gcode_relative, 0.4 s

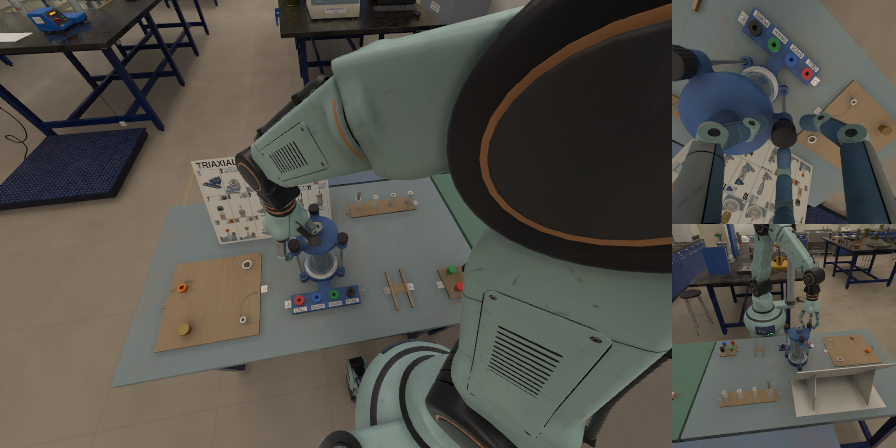R 332 258 229, -1 0 -100, -14 99 0, 42, tips 0 -29 147, 25 14 147, -25 15 147. Base. Camera 41 198 718, 56 -9 -82, -16 -99 0

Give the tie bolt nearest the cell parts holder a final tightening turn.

G91 G1 X0.0 Y0.0 Z0.0 A0.0 B0.0 C0.0 S30.6
M100 (thumb) 0.0 6.2 0.0
M100 (index) -4.8 -1.4 0.2
M100 (middle) 6.0 -4.0 0.6
